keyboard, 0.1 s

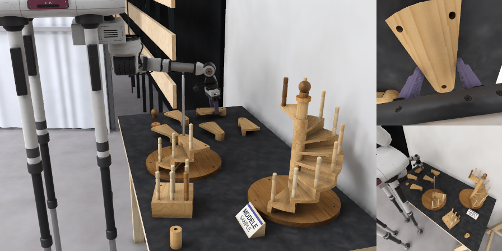R 139 702 2049, 15 99 5, -28 0 96, 60. Base. Camera 746, 0 36 93, 100 0 0

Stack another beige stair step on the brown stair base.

> a3 r18 s16 q4 x10
